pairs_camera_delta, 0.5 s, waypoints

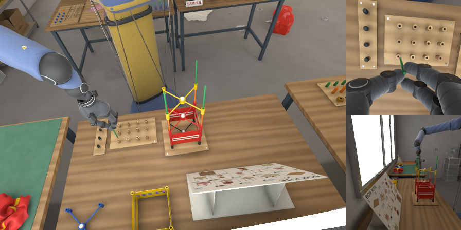R -291 47 843, 14 54 83, 98 -19 -5, 0, tips 0 -9 176, 15 10 178, -15 6 176. Base. Camera 869, -7 -60 -80

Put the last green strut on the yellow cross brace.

position x=+108 y=-126 z=-97 rotation rx=+0.2 ry=-0.2 rz=+0.1 thumb thumb_x=+0 thumb_y=+4 thumb_z=-2 index index_x=+0 index_y=-5 index_z=-2 middle middle_x=+0 middle_y=-1 middle_z=-1 | base forward=+0 left=+0 turn_left=+0.0
